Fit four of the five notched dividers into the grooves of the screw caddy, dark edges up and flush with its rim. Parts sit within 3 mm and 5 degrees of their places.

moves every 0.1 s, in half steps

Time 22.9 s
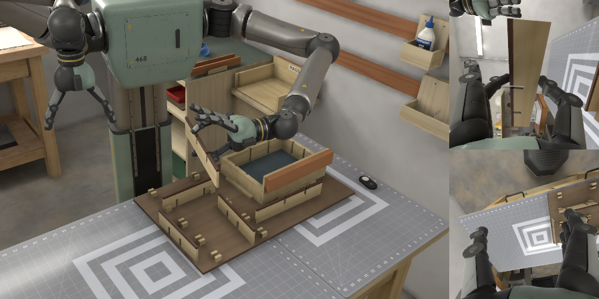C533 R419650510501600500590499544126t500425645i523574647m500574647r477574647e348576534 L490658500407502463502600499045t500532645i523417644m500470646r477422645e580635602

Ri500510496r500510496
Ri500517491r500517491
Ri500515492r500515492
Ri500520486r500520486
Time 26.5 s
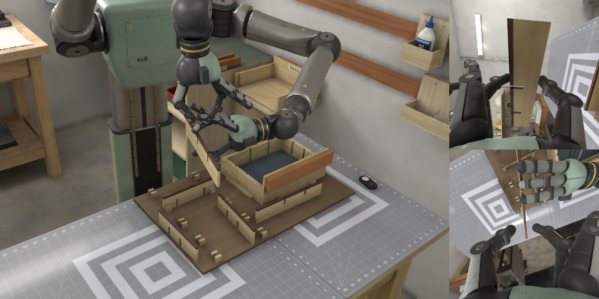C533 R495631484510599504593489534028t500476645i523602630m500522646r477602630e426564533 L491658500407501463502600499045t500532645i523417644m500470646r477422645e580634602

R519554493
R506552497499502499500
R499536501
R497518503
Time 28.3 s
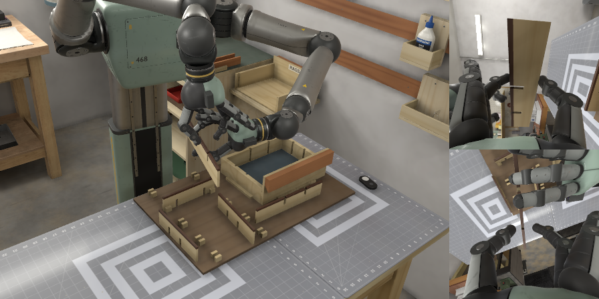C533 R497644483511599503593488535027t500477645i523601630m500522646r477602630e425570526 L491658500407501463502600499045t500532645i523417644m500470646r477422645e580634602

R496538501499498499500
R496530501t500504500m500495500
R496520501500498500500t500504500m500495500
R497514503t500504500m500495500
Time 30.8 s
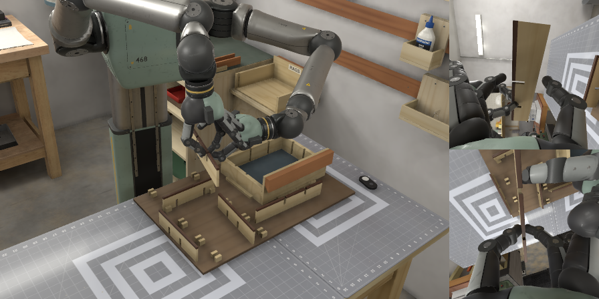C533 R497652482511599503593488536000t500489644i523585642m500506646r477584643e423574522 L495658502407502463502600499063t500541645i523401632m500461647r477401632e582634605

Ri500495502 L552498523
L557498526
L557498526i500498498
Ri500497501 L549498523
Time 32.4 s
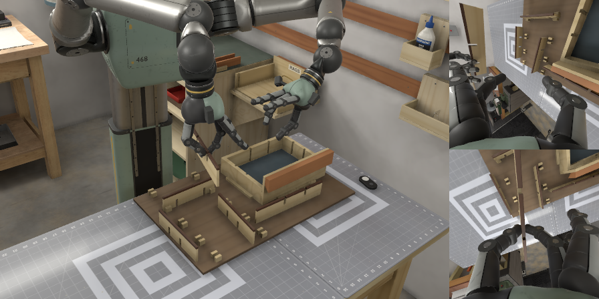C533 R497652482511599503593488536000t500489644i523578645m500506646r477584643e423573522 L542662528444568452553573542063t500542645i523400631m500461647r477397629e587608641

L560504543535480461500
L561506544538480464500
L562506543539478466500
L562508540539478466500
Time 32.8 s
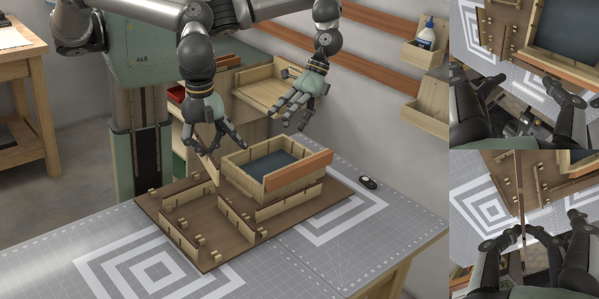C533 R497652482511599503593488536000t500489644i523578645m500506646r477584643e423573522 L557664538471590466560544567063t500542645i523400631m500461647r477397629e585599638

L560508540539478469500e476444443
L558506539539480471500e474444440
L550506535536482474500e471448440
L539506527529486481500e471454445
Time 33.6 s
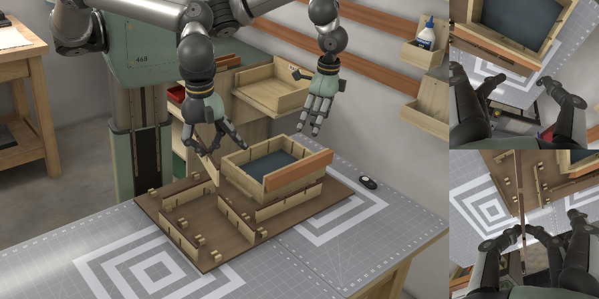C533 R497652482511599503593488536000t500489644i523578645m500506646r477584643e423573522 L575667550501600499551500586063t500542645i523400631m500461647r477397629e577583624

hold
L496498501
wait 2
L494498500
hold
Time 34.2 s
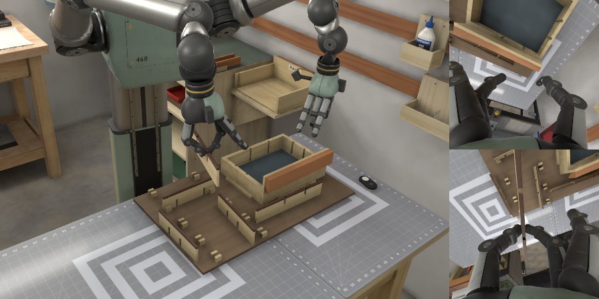C533 R497652482511599503593488536000t500489644i523578645m500506646r477584643e423573522 L575667549501600499551500586063t500542645i523400631m500461647r477397629e577583623

hold
L496498501
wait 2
B500503505
B499511519
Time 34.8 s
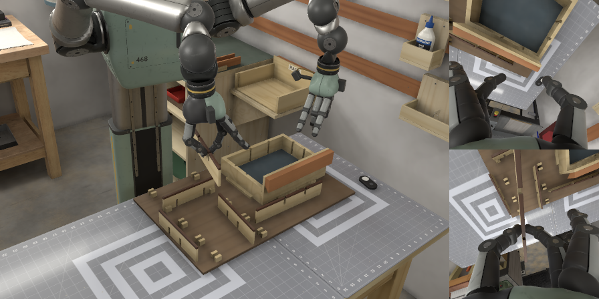C533 R499652483511599504592488537000t500489644i523578645m500506646r477584643e424573523 L575667551501600500550500587063t500542645i523400631m500461647r477397629e578583624

B497522536
B495531549
B495535554
B495532552
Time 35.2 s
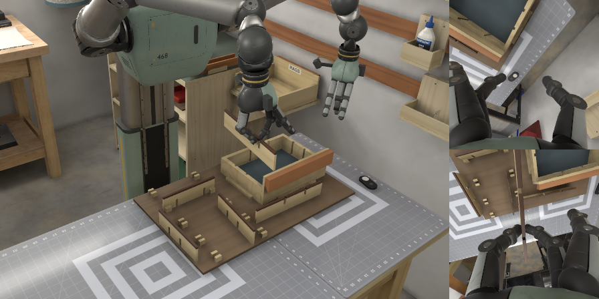C533 R532652502510599505586489550000t500489644i523578645m500506646r477584643e448573528 L598667580501600499536500593063t500542645i523400631m500461647r477397629e587584650

B497524539
B498512521
hold
hold
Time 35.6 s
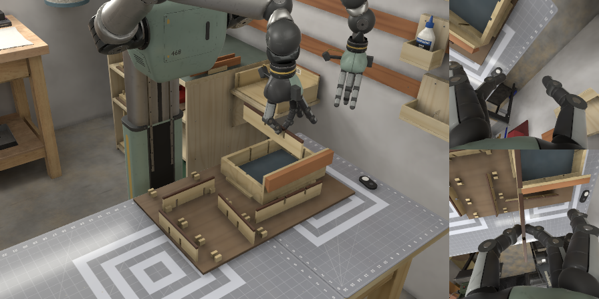C533 R541651509510599505583489555000t500489644i523578645m500506646r477584643e460573532 L603667591501600499531500595063t500542645i523400631m500461647r477397629e590583663

hold
hold
hold
hold
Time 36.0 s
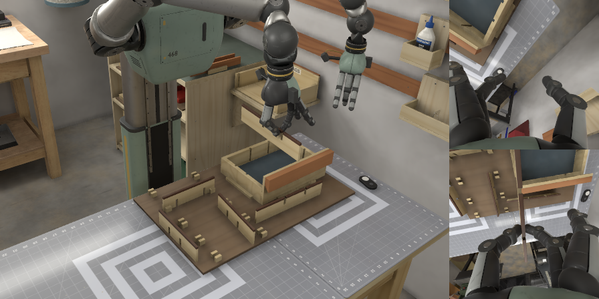C533 R542652509510599506583489555000t500489644i523578645m500506646r477584643e460573532 L603667591501600500531500595063t500542645i523400631m500461647r477397629e590583663

hold
hold
hold
R494500505500494500500
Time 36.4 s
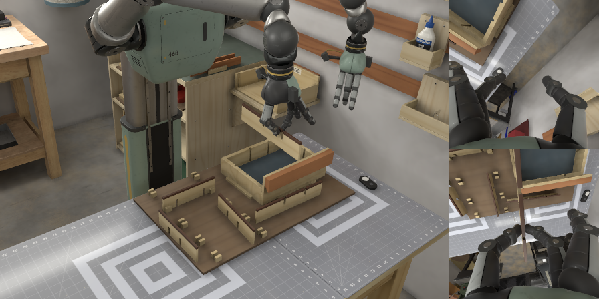C533 R541652509510599506583488555000t500489644i523578645m500506646r477584643e460573532 L603667590501600500532500595063t500542645i523400631m500461647r477397629e590583663

R501498521500486500500
R507496551500468500500
R509498579501446501500 L500498506
R510504606500424503500
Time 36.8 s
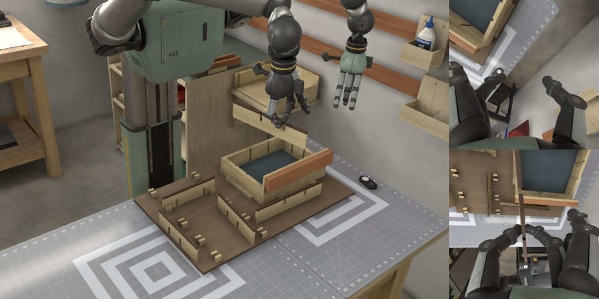C533 R543652522507599508562489578000t500489644i523578645m500506646r477584643e461571535 L603667591501600500531500595063t500542645i523400631m500461647r477397629e590583664

R509512621500410503500
R512532626500406503500
R513550628500404503500e545496551
R513566631500402503500e553502557
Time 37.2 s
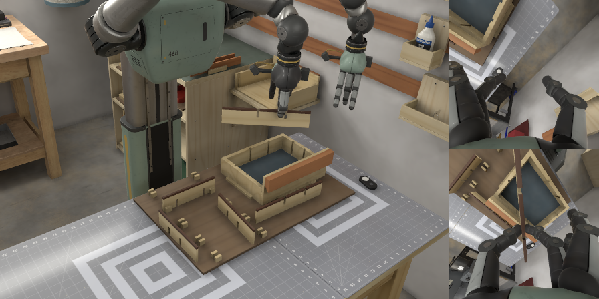C533 R547661550498600509495491599000t500489644i523578645m500506646r477584643e469568545 L603667591501600500531500595063t500542645i523400631m500461647r477397629e590583663

R512572626500408503500e558510558
R509572612500420500500e556518554
R507572589500434500500
R503574555500458500500
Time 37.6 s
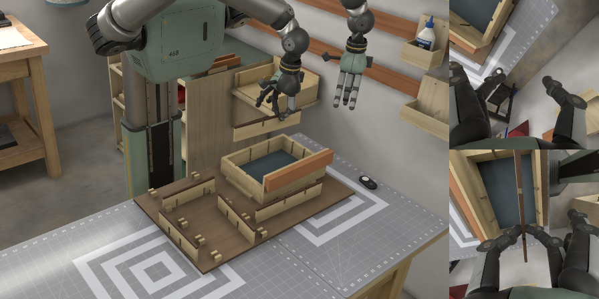C533 R549677572492600505442491581000t500489644i523578645m500506646r477584643e480571557 L603667591501600500531500595063t500542645i523400631m500461647r477397629e590583663

R499572525500480500500e537550493
R497568508e531560471
R496560501e525556474
R496540498
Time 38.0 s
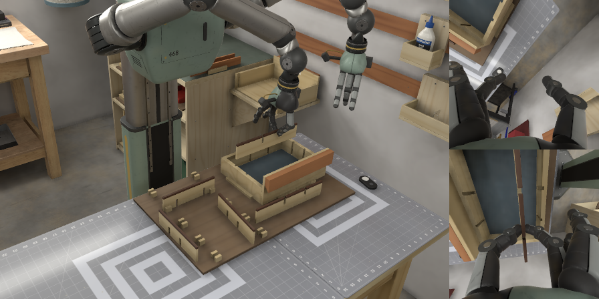C533 R549692573491599505438491578000t500489644i523578645m500506646r477584643e487582554 L603667590501600500531500595063t500542645i523400631m500461647r477397629e590583663

R497520503
hold
R496498501
R496498498
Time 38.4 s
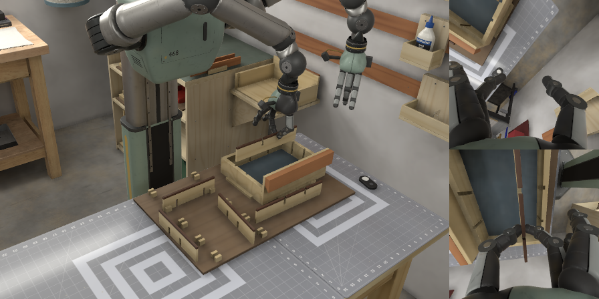C533 R549693574492600505439491578000t500489644i523578645m500506646r477584643e488584553 L603667591501600499531500595063t500542645i523400631m500461647r477397629e590583663

hold
hold
hold
hold
hold
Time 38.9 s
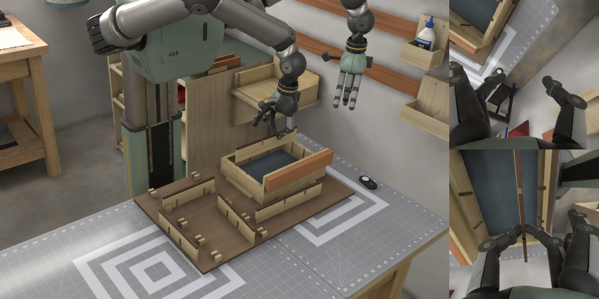C533 R549693574492600505439491578000t500489644i523578645m500506646r477584643e488584553 L603667591501600500531500595063t500542645i523400631m500461647r477397629e590583663

hold
R499498501
hold
hold
hold
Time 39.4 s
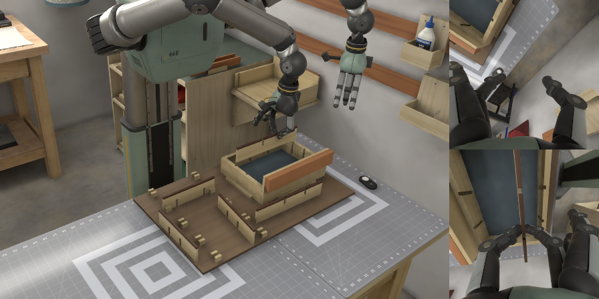C533 R550693574492600505439491578000t500489644i523578645m500506646r477584643e488584553 L603667591501600500531500595063t500542645i523400631m500461647r477397629e590583663

R496498504
R494500508
R494504508500498500500
R496508504
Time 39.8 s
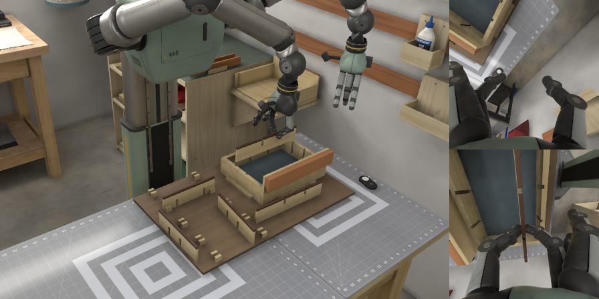C533 R549694575491600505438491578000t500489644i523578645m500506646r477584643e488584553 L603667591501600500531500595063t500542645i523400631m500461647r477397629e590583663

R496508501e506518492
R496508498e505520487
R497506500e506516495
R497506500e506512497
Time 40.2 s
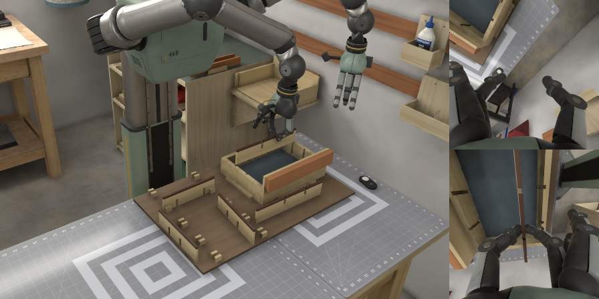C533 R549696575492600505438491578000t500489644i523578645m500506646r477584643e489587552 L603667591501600500531500595063t500542645i523400631m500461647r477397629e590583663

R496506501
R496506501
R496506501
R497506500
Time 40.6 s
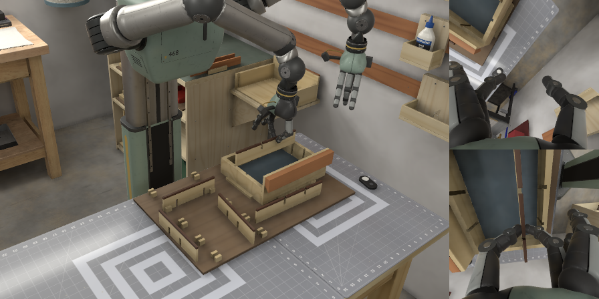C533 R549698575491600505438491578000t500489644i523578645m500506646r477584643e490588551 L603667591501600500531500595063t500542645i523400631m500461647r477397629e590583663

R497506500
hold
hold
hold
R496502501
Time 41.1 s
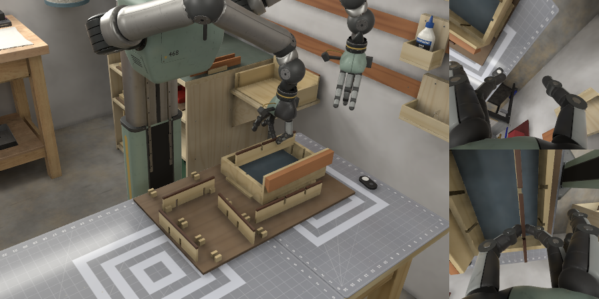C533 R549699575491600505438491578000t500489644i523578645m500506646r477584643e490589551 L603667591501600500531500595063t500542645i523400631m500461647r477397629e590583663

R496508501
R496514501
R497518500e506524492
R497526500e508538485
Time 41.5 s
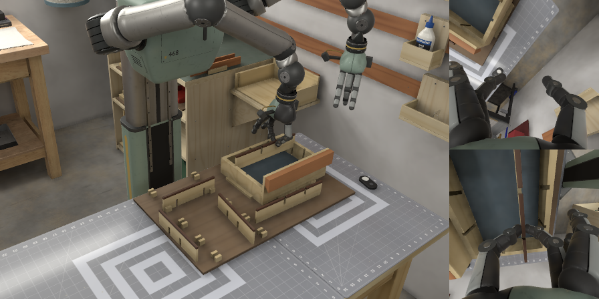C533 R549702575492600505438491578000t500489644i523578645m500506646r477584643e491592550 L603667591501600500531500595063t500542645i523400631m500461647r477397629e590583663

R496530498e509536489
R496528498e509530495
R496524501
R497514503
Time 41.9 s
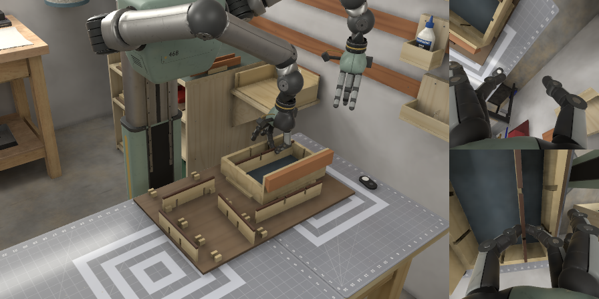C533 R549708575491600505438491578000t500489644i523578645m500506646r477584643e492598548 L603667591501600500531500595063t500542645i523400631m500461647r477397629e590583663

R496506501e502518493
R496502501501500499500
hold
hold
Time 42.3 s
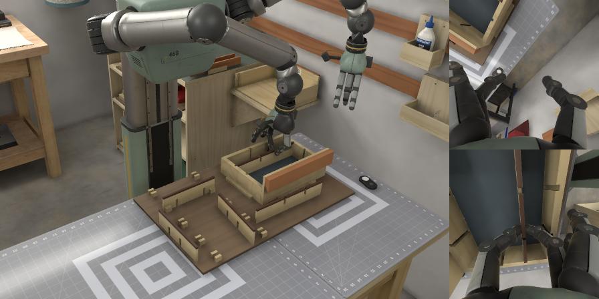C533 R549709575492600506438491578000t500489644i523578645m500506646r477584643e492600547 L603667591501600500531500595063t500542645i523400631m500461647r477397629e590583663

hold
Rt500516492m500476487r500504498
R496500501t500506498m500491497r500501499
Rt500499500m500500501r500499500
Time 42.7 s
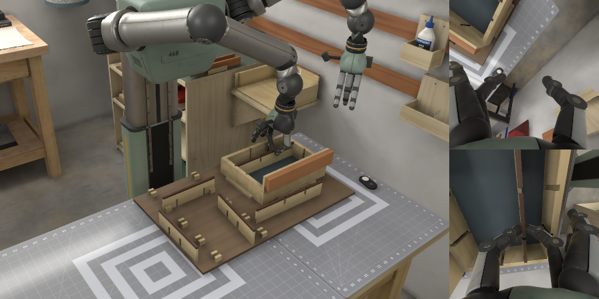C533 R549709575492600506438491578001t500488644i523578645m500507646r477585642e492600547 L603667591501600500531500595063t500542645i523400631m500461647r477397629e590583663

R496502501m500501500
hold
Rt500500499m500501499r500501500
Rt500497500i500504498m500504500r500504498
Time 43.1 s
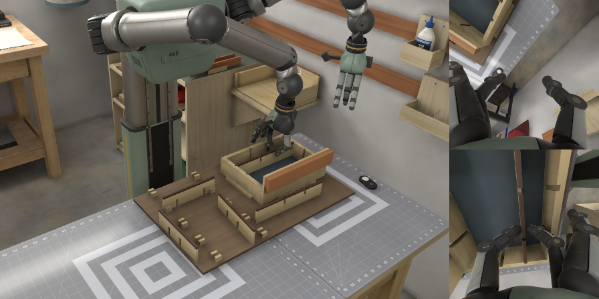C533 R549710575492600506438491578004t500487644i523578645m500509646r477585642e492601547 L603667591501600500531500595063t500542645i523400631m500461647r477397629e590583663

Rt500494500i500511494m500508500r500508495
Rt500493500i500517491m500507500r500511492
Rt500496500i500516490m500504500r500508494
R497496497i500512491m500503500r500511491
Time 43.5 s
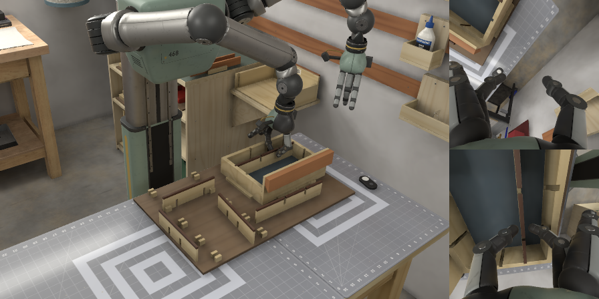C533 R549710575492600506438491578017t500481644i523596635m500515646r477593637e492601547 L603667591501600500531500595063t500542645i523400631m500461647r477397629e590583663

R496488493t500496500i500505496m500505500
R493474481t500495500i500503497m500506500r500509493
R489452459500502500500
R481434433i500505496r500504497
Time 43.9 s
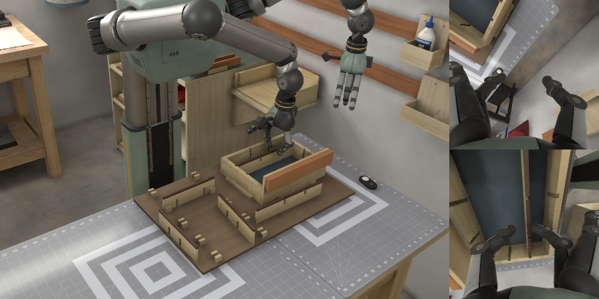C533 R548702569492600506439491578027t500477644i523598633m500521646r477601631e489597544 L603667591501600500531500595063t500542645i523400631m500461647r477397629e590583663

R476426407501502499500r500503497
R472430392503502497500
R472450386501502499500i500501499
R474472387501504499500r500503497
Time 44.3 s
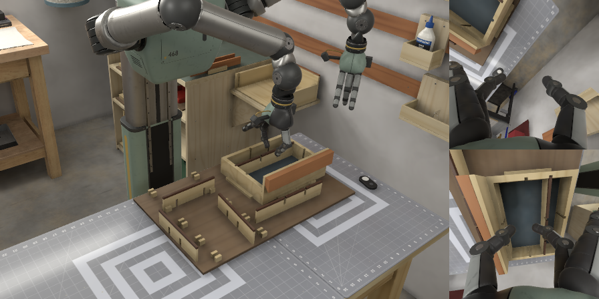C533 R543690545494600507440491579028t500476644i523602630m500522646r477600632e477588535 L603667591501600500531500595063t500542645i523400631m500461647r477397629e590583663

R474488385e470494474
R474496385e477500478
R474504387501502499500e482516475
R474514390e485538467
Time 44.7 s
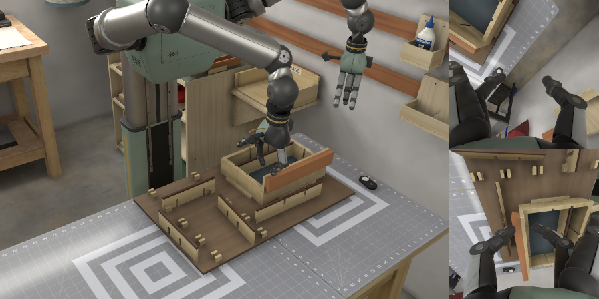C533 R538690520495600508441490580028t500476644i523602629m500522646r477600631e470588529 L603667591501600500531500595063t500542645i523400631m500461647r477397629e590583663

R476532404e497558467
R480550426499502499500e502564470
R486556456e509560480
R492550480
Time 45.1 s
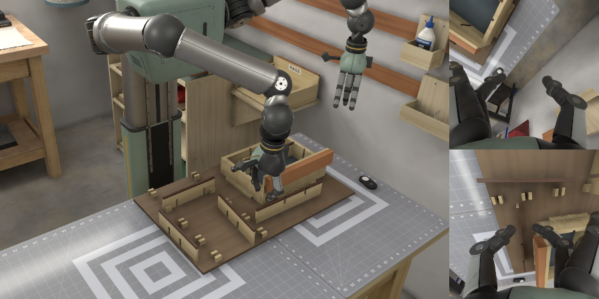C533 R535700506495600509442490581028t500476644i523602629m500522646r477600631e469600522 L603667591501600500531500595063t500542645i523400631m500461647r477397629e590583664

R496534496
R496516501
R496506501500502500500
hold
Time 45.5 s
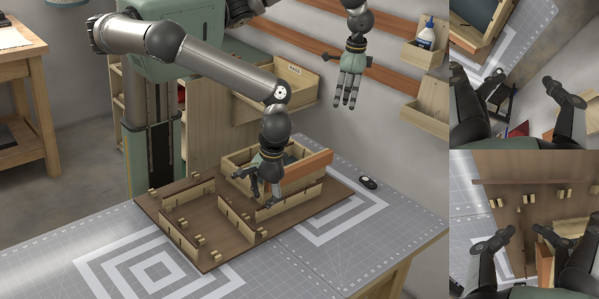C533 R535704505496600508442490581028t500476644i523602629m500522646r477600631e470603521 L603667591501600499531500595063t500542645i523400631m500461647r477397629e590583664

R497498500500500500500
R497498500
hold
R496498501
Rt500501500m500498500r500503498
R500504497t500504500m500495500
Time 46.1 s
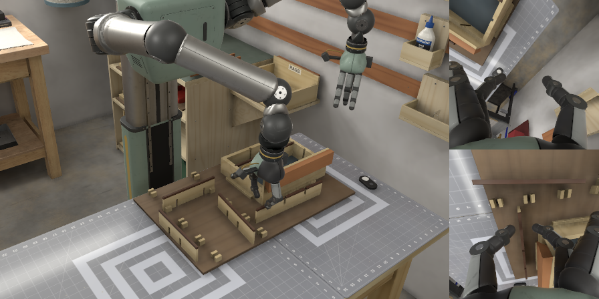C533 R535704505495600508442491581028t500476644i523602629m500521646r477601631e470603522 L603667591501600500531500595063t500542645i523400631m500461647r477397629e590583664

R502510496
R500518497t500504501m500495500
R497524500t500503501m500495500
R496520501t500504500m500495500
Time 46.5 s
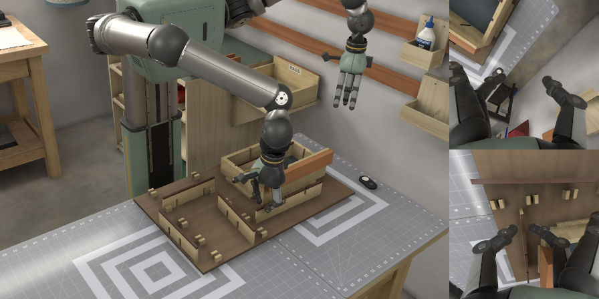C533 R536708504495600508442490581018t500480645i523602629m500515647r477602629e471606522 L603667591501600500531500595063t500542645i523400631m500461647r477397629e590583664

R496512501t500505500m500495500
R496506501t500505500m500495500e504520499
R496504501t500505500m500495500e503520497
R496502501t500505500m500495500e507514502
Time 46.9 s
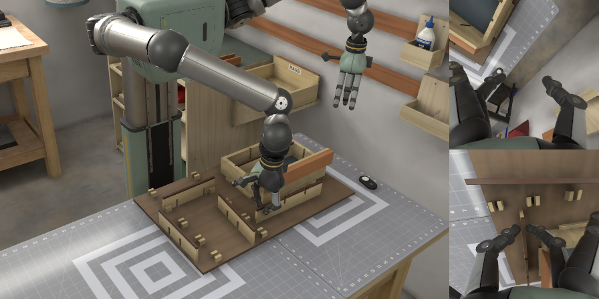C533 R535710505495600508442491581007t500485645i523602629m500510647r477602629e471609521 L603667591501600500531500595063t500542645i523400631m500461647r477397629e590583664

Rt500505500m500495500
R496500501t500503500m500498500
Rt500508496i500498502m500486493r500498502
Rt500516492i500494505m500474485r500494505
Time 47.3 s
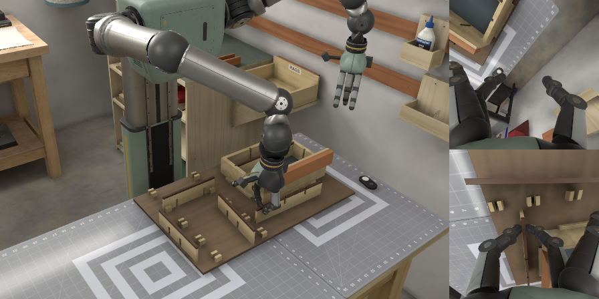C533 R536710505496600508442491581002t500488645i523602629m500508647r477602629e471609521 L603667591501600500531500595063t500542645i523400631m500461647r477397629e590583664

Rt500521488m500467478
Ri500494505r500494505
Rt500521489i500494505r500494505
R496492501i500493505r500493505
